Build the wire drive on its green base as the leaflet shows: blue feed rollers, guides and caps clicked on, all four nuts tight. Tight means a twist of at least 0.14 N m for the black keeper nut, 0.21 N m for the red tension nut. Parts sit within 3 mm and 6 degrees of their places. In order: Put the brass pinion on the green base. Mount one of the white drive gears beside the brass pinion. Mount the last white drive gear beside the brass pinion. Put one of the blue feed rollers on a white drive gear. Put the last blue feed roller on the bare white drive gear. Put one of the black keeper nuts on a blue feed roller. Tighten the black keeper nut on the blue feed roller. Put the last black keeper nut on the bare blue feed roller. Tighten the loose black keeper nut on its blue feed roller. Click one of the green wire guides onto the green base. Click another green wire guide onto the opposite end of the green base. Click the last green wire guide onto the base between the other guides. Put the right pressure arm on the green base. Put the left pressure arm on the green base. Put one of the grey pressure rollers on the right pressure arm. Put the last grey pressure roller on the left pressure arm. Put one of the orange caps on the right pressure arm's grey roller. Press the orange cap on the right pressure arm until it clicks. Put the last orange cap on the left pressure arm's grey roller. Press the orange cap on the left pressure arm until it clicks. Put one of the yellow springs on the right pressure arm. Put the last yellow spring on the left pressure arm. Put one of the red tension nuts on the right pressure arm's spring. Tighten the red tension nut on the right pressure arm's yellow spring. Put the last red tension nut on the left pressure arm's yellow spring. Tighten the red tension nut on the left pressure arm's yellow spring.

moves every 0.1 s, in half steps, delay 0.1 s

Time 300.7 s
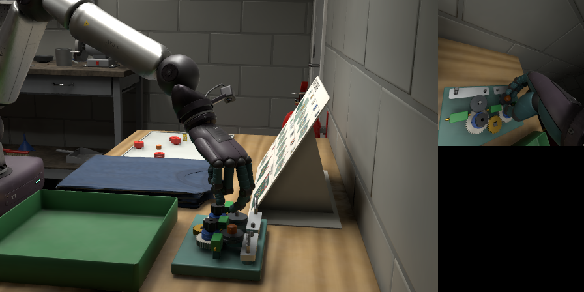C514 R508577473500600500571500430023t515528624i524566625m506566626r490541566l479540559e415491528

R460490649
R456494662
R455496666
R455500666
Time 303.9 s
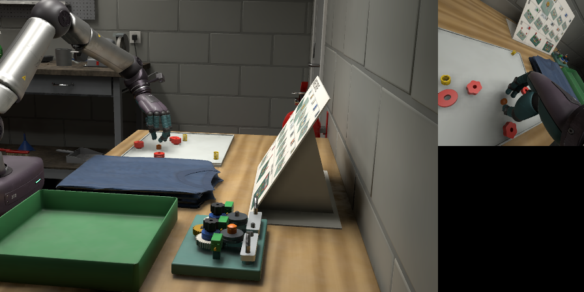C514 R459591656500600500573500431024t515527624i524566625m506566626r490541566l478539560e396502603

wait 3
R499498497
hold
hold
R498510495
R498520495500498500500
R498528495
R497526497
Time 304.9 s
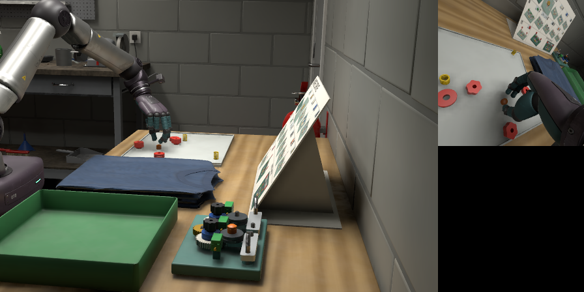C514 R459592655500600500573500432024t515527624i524566625m506566626r490541566l478539560e396503603

R499520497
R499514497
R499508497
hold
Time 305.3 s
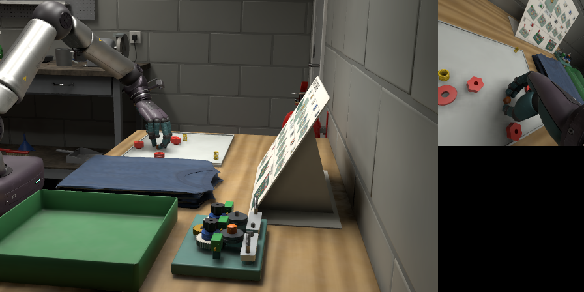C514 R459596655500600500573500432024t515527624i524566625m506566626r490541566l478539560e397504604

hold
hold
Rt500505500i500496500m500494500
hold
Rt500505500i500496500m500494500
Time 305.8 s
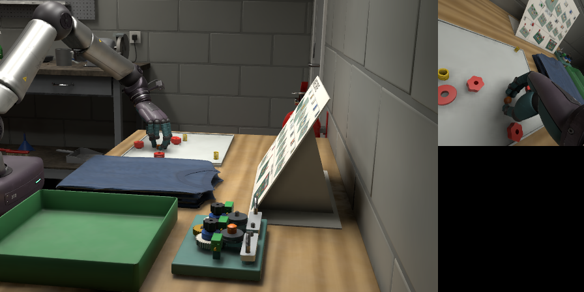C514 R459597655500600500573500432022t515528624i524565625m506565626r490541566l478539560e397504604

Rt500505500i500496500m500494500
Rt500505500i500496500m500494500
Rt500505500i500495500m500494500
Rt500500499i500497500m500499499
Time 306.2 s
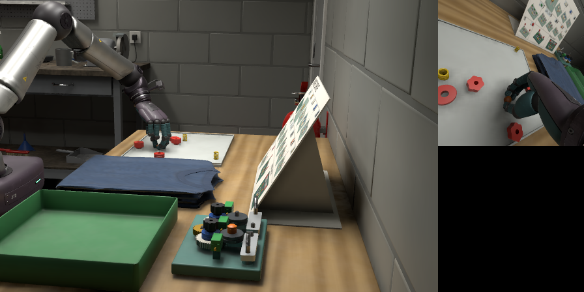C514 R459597655500600500573500432010t515534625i524560625m506557626r490541566l478539560e397504604

Rt500505498i499498499m500498498l501500499
Rt500510496i499497498m500496497r500500497l501500497
Rt501512497
R498496499
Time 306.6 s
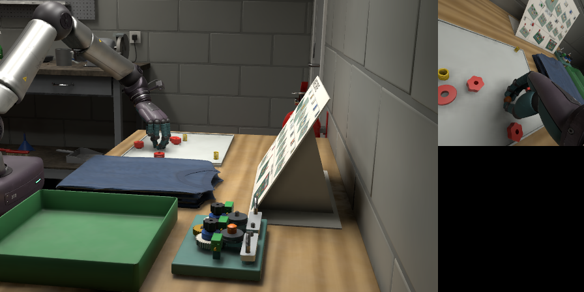C514 R459597655500600500573500432008t515534624i524559625m506556625r490541565l479539559e397504604

R499490497t501509498i499496499r499500497l501501497
R501480492
R505472474r500500497
R513468451r500501497l500500498
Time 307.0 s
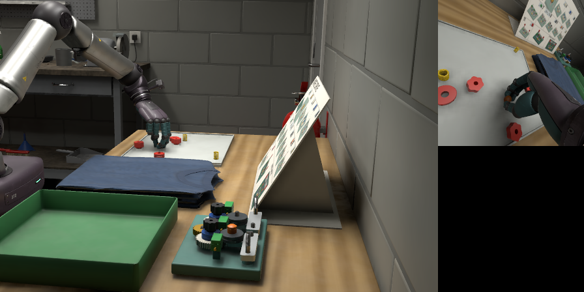C514 R459596655500600500573500432007t516535624i524560625m506556625r490541561l479540555e397503604

R522468422
R530468397r500501497l500500498
R537470372500502500500
R543470355
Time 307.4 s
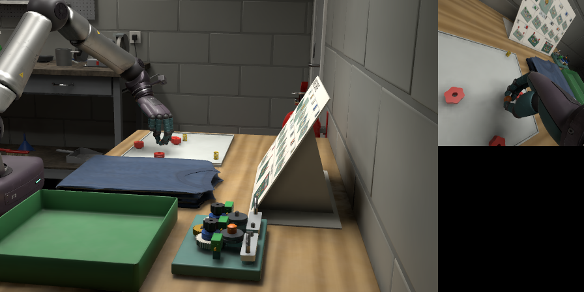C514 R463591644500600500573500432007t516535624i524560625m506556625r490541558l479540553e396497596

R545472345t500508497r499501498l500501499
R546474339
R546476339
R546478339r500501499l500501499
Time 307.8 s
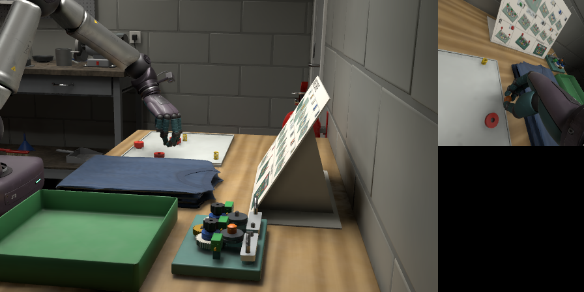C514 R471586619500600500573500431007t516535624i524560625m506556625r490542556l478541552e395488583

R546480339
R546482339
R546484337
R546484337500502500500
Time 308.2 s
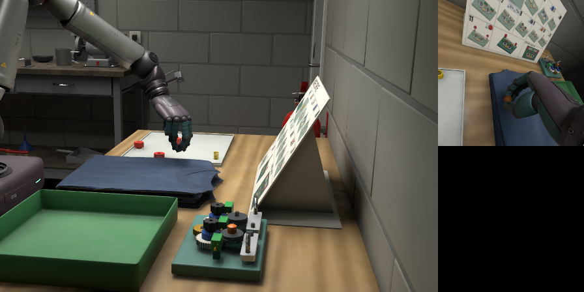C514 R479583592500600500573500431007t516536624i524560625m506556625r490543555l478541551e393483571

R546484337
R546484339
R546486339
R546488339
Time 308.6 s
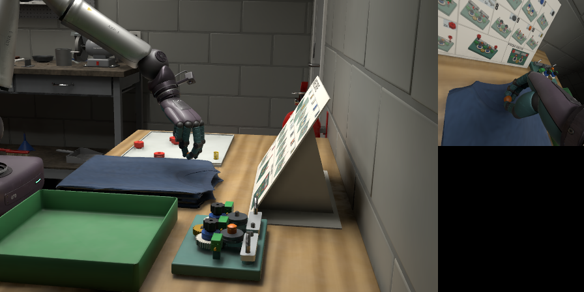C514 R488581565500600501572501431007t516536624i524560625m506556625r490543555l478542551e393481563

R548488338
R546490337
R546490337
R545492336
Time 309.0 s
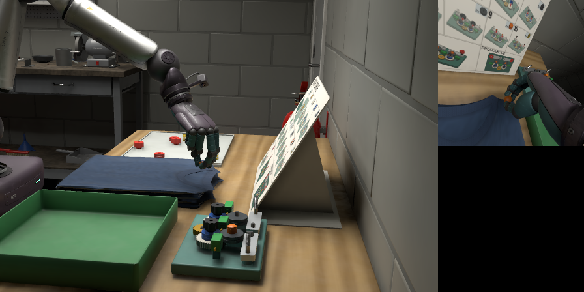C514 R496579538499600500572501431007t516536624i524560625m506556625r490543555l478542551e398482556

R546494337e552520438
R546496339e555524430
R542500350498502499500e551528429
R539504364
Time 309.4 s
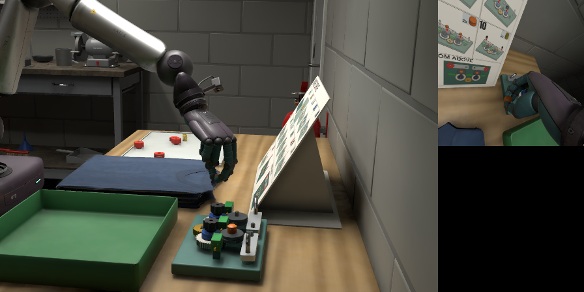C514 R505578511499600500572501431007t516536624i524560625m506556625r490543555l478542551e407485546

R531508387
R525512408
R516514435
R509516460
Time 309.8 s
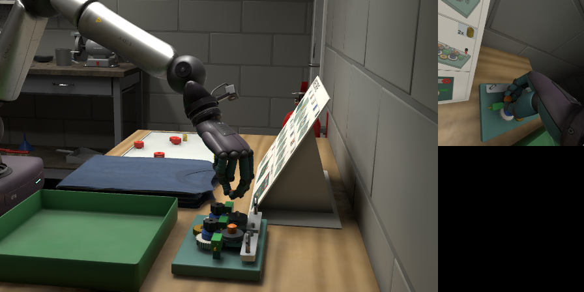C514 R511579490499600500572501430007t516536624i524560625m506556625r490543555l478542551e414490536

R504514480
R501512494t499508498i499494498m500496499
hold
hold
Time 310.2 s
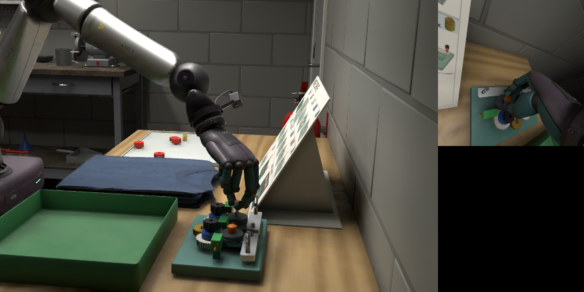C514 R512582485499600500572500430007t516536624i524559625m506556625r490543555l478542551e417492533

hold
R498498499
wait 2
R496500500501500498500
R496502500
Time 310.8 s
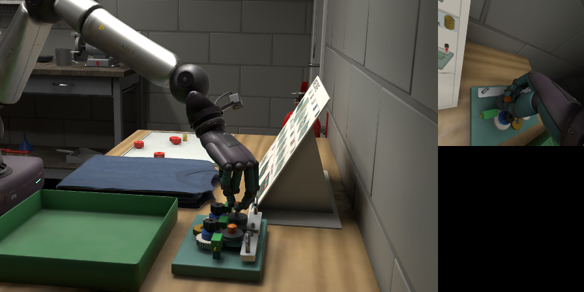C514 R512582485500600500572500430007t515535624i524559625m507556626r490543555l478542551e417492533

R496504500
R496506500
R497508501
R497508501
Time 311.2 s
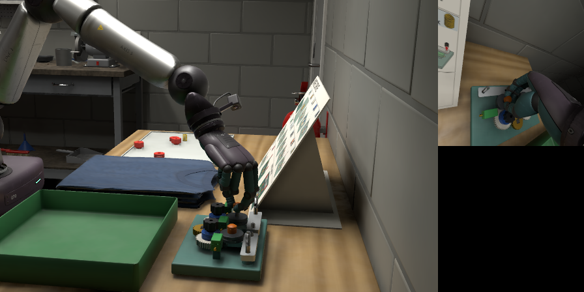C514 R512583485500600500572500430007t515535624i524559625m507556626r490543555l478542551e417492533

R498508499
R498506499t501509497i499496498
hold
hold
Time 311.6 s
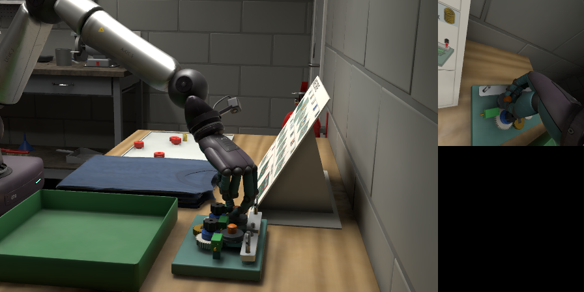C514 R512585485500600500572500430007t515535624i524559625m507556626r490543555l478542551e418492533

hold
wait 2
R497500501
hold
hold
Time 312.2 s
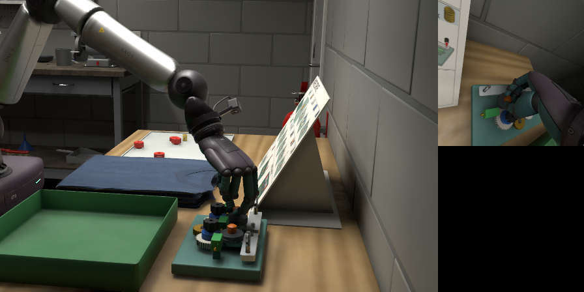C514 R512585485500600500572500430007t515535624i524559625m507556626r490543555l478542551e418492533

hold
R497496501t501506498i499496499m499497498
R499494502t500502500i500499500m500499500
R500488500t500499500i500501500m500501500
R502482501t500497500i500503500m501504500
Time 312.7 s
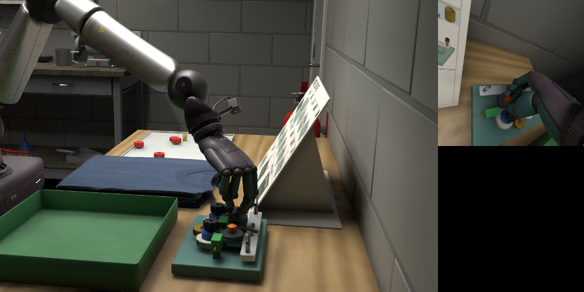C514 R512585485500600500572500430008t516535624i524559625m506556625r490543555l478542551e418492533

R502476501t500496500i500505500m500505500
R500474500
Ri500502500m500506500r500499502l500499501
R498490499i500499500m500504500r500498506l501498505
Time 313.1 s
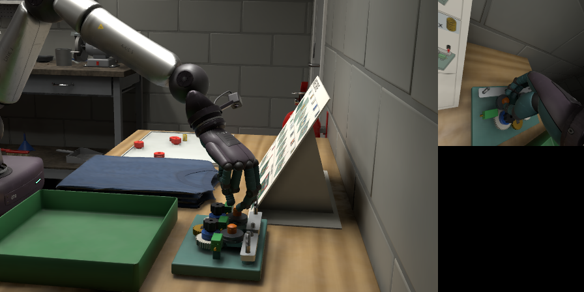C514 R513582485500600500572500430016t515531624i524564625m507561626r490543555l478542551e417491533

Rt500499500i499499500r500499504l500499504
Rr500497504l501498504
Ri500501501r500499505l501499504
Rl501499504
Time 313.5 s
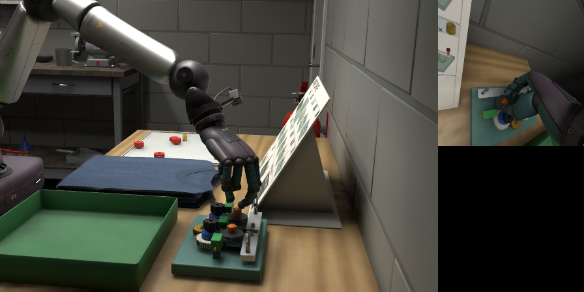C514 R513581485500600500572500430019t515530624i524563625m507565626r490541560l478540555e416491533

Rt500505500i500496500m500494499r500501504l500500503
Ri500494500
R498500499i500494500m500494500
R498502499t500504500i500495500m500495500
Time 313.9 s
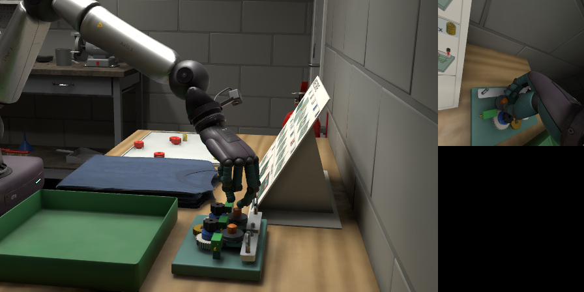C514 R513581485500600500572500430013t515533624i524561625m507561625r490540565l478539559e416491533

R498504499t500504500i500494500m500495500
R498506499t500504500i500494500m500495500
R497512501t500504500i500494500m500495500
R497518501t500504500m500496500
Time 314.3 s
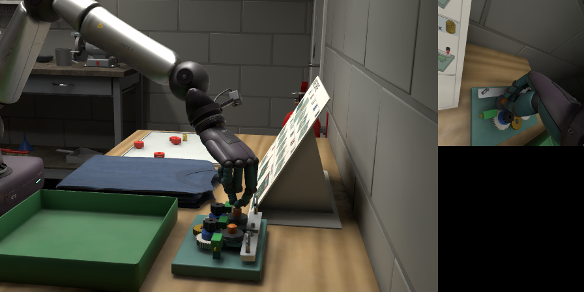C514 R513581485500600500572500430002t515538624i524554626m507555625r490540566l478539559e417491533

R497522501t500504500
R497524501t500508498i498495498m499496499
R497528503t501517493i497490496m499493497r500500498l501501498
R497532501t501511496i498493498m499495498r500500497
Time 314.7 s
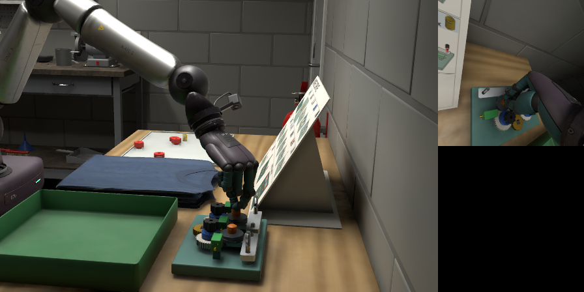C514 R513583485501600500572499430000t515540625i524550626m506551625r490540566l478539559e417492533

R496534500t501508497i499496499m500497499
R495534502l500500499
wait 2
R495508502t501506498i500499499m500498500
R495486502t500498499i501509502m500505501r500500501l500500501
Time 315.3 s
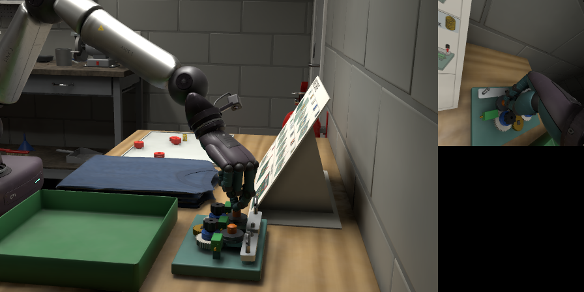C514 R513583485502600499572498430000t515540624i523548625m506551624r490540563l479539557e418492533

R497476503t500490500i501514501m500513501r500500502l500500502
R496470505t500486501i500512500m500515501
R496466518t500489501i500513500r500500502l500500502
R494470539i500507499
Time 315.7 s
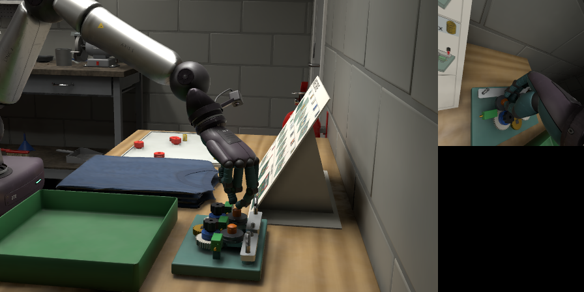C514 R513580485500600500572500430013t515533624i524560626m506562625r490540565l478539558e416491533

R493474569
R493480593
R491486623
R492490641
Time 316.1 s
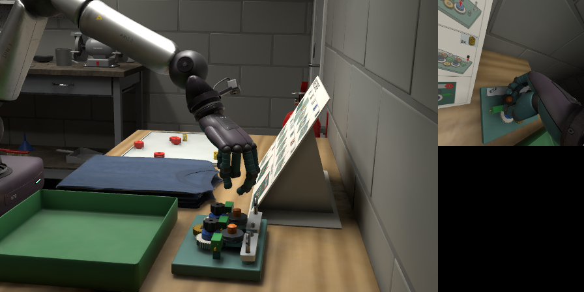C514 R512576495501600500572500430024t515528625i524566625m506566626r490540566l478539560e413488539

R490494655
R490498660
R489502662
R489504663
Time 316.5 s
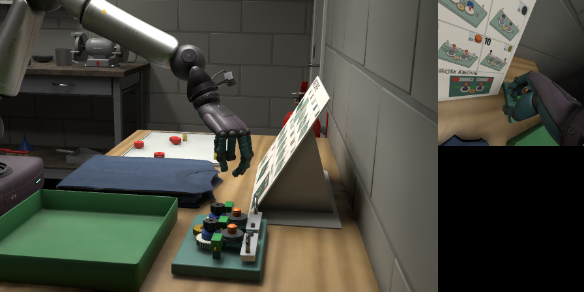C514 R511575520501600500572500430024t515528625i524567625m506566626r490540566l478539560e409486550

R489506662502498501500e491502551
R489506662e496504549
R489508662e500510548
R488510661e506514555
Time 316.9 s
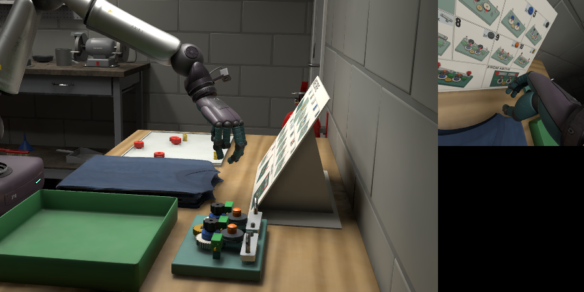C514 R509576548500600500572500431024t515528625i524567625m506566626r490540566l478539560e407486560

R488512661e509520559
R489512662e513524560
R490514660500498500500
R490518660
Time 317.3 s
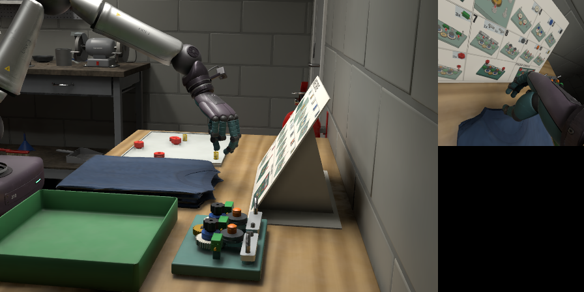C514 R507578575500600500572500431024t515528625i524567625m506566626r490540566l478539560e408488569

R488520659
R488522659
R489524648
R489524633
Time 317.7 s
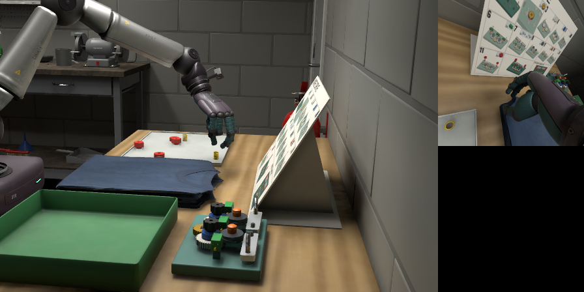C514 R506581602500600500573500431024t515528625i524567625m506566626r490540566l478539560e411495581

R491526608
R492526586
R494526558
R495522535
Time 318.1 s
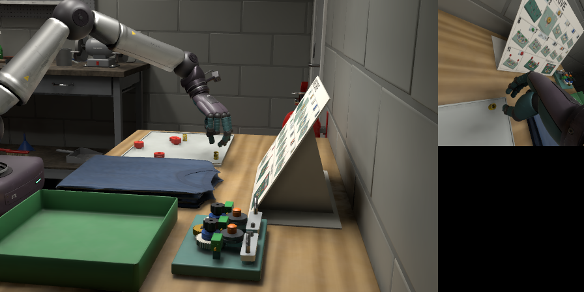C514 R504586623500600500573500431024t515528625i524567625m506566626r490540566l478539560e414504591

R497516516
R498512504
hold
hold
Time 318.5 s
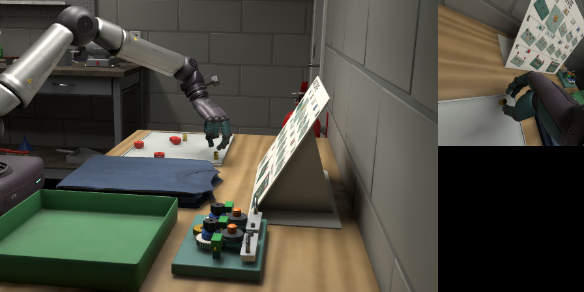C514 R504589628500600500573500431024t515528625i524567625m506566626r490540566l478539560e415507594

hold
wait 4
R497496497
hold
hold
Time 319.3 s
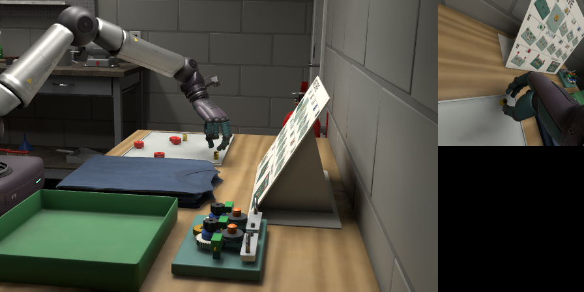C514 R504590627500600500573500431024t515528625i524567625m506566626r490540566l478539560e415507594

hold
hold
R498510499
R498520499500498500500
R498528499
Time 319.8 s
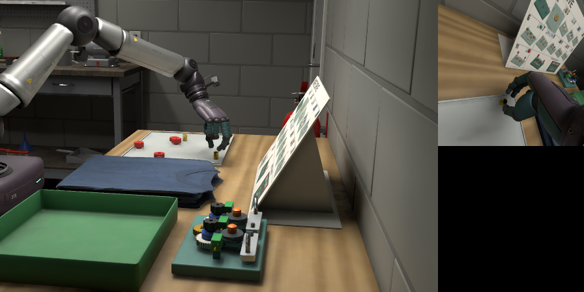C514 R504590627500600500573500431024t515528625i524567625m506566626r490540566l478539560e415507594

R498526499
R496520498
R496514498
R498508499
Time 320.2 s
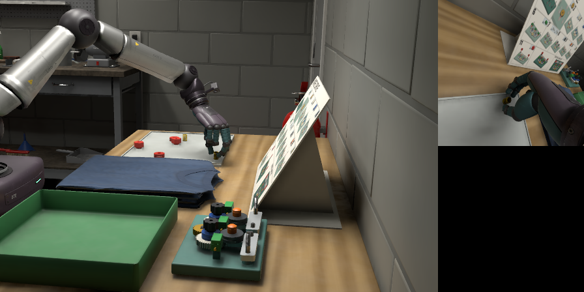C514 R504595627500600500573500432024t515528625i524567625m506566626r490540566l478539560e415508595

hold
hold
hold
Rt500506500i500496501m500494500
hold
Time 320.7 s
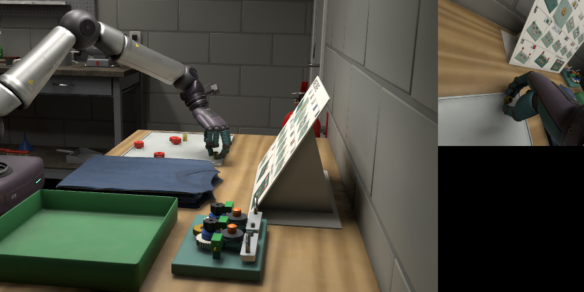C514 R504596627500600500573500432024t515528625i524566625m506566626r490540566l478539560e415509596

Rt500506500i499495500m500494500
Rt500505500i499493500m500494500
Rt500505500i500493500m500494500
Rt500501500i500494500m500499500
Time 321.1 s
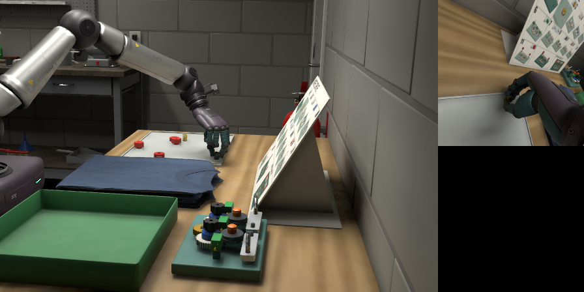C514 R504596627500600500573500432011t515534625i524560626m506559626r490540566l478539560e415509596

Rt500504499i500498499m500498499
Rt500509497i499498498m500496498r500500498l501500498
R496496498m500496498r500500497
R497488497t500507498l501500497
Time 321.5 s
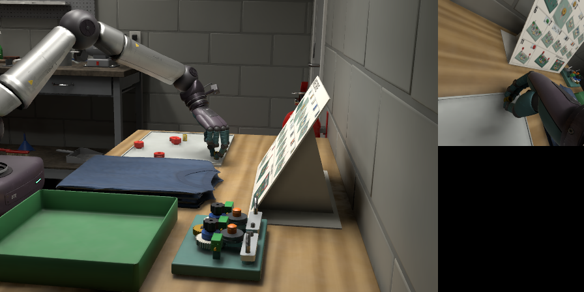C514 R504596627500600500573500432008t516535625i524558626m506558626r490540565l479539559e415509596

R498478495i499497499r500500497
R499468478i499496499r500500497l500500498
R500460456l500500498
R503458425r500501497l500500498
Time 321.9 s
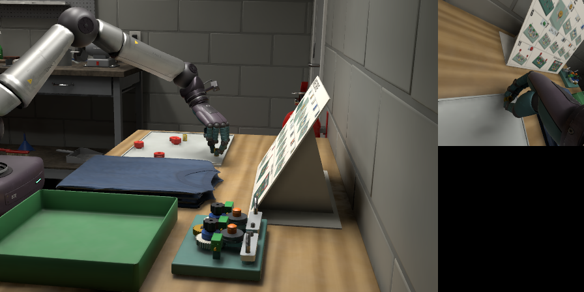C514 R504592626500600500573500432008t516536625i524559625m506558626r490540561l479539556e415507595

R503458399t500507498l500501498
R505460371500502500500
R507462352r500501498l500501498
R508464339
